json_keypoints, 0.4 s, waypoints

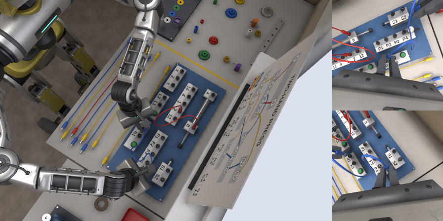R 595 -202 114, 24 47 -85, 91 -40 3, 11. L 506 -80 124, 39 -7 -92, -55 -81 -18, 11. Base. Camera 649 -335 1163, -10 32 -94, 86 50 8
{"right": {"points": [566.3, -258.8, 215.5, 580.6, -195.6, 113.4, 608.6, -208.0, 114.2]}, "left": {"points": [459.5, -72.1, 233.9, 498.0, -92.3, 121.0, 514.9, -67.5, 126.5]}, "base": [0.0, 0.0, 0.000]}

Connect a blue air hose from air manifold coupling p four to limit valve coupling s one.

{"right": {"points": [596.8, -247.3, 195.7, 621.4, -173.6, 103.7, 639.4, -182.3, 103.6]}, "left": {"points": [475.8, -115.1, 208.7, 538.0, -147.1, 110.7, 546.1, -128.8, 111.9]}, "base": [0.1, 0.0, 0.000]}
